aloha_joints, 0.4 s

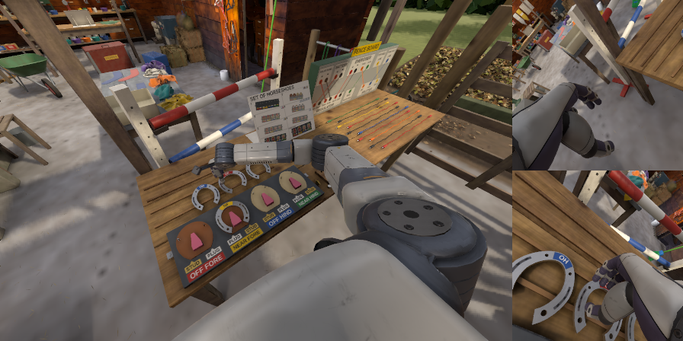R joints 61 40 -80 94 38 -64 62, 605 -174 934, -6 0 -100, 100 0 -6, 38, tips 15 20 124, 22 73 126, 4 73 125, -12 73 122, -27 75 109. L joints 69 81 -62 106 87 -61 4, 530 400 1147, 0 0 -100, -94 34 0, 67, tips 15 -6 124, 24 -87 126, 6 -88 125, -10 -41 66, -22 -39 60. Torso joints 814. Base. Camera 115 -43 1523, 55 -37 -75, -55 -83 0
[1.212, 1.419, -1.090, 1.845, 1.510, -1.058, 0.069, 0.70, 0.015, -0.006, 0.124, 0.024, -0.087, 0.126, 0.006, -0.088, 0.125, -0.010, -0.041, 0.066, -0.022, -0.039, 0.060, 1.059, 0.704, -1.389, 1.640, 0.663, -1.124, 1.077, 0.39, 0.015, 0.020, 0.124, 0.022, 0.073, 0.126, 0.004, 0.073, 0.125, -0.012, 0.073, 0.122, -0.027, 0.075, 0.109, 0.814, 0.000, 0.000, 0.000]

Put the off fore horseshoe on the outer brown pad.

[1.211, 1.419, -1.090, 1.844, 1.511, -1.058, 0.068, 0.69, 0.015, -0.006, 0.124, 0.024, -0.087, 0.125, 0.006, -0.088, 0.125, -0.010, -0.041, 0.066, -0.021, -0.039, 0.059, 1.070, 0.703, -1.366, 1.424, 0.764, -0.984, 0.889, 0.39, 0.014, 0.021, 0.125, 0.022, 0.073, 0.126, 0.004, 0.073, 0.125, -0.013, 0.074, 0.122, -0.027, 0.075, 0.109, 0.814, 0.000, 0.000, 0.000]
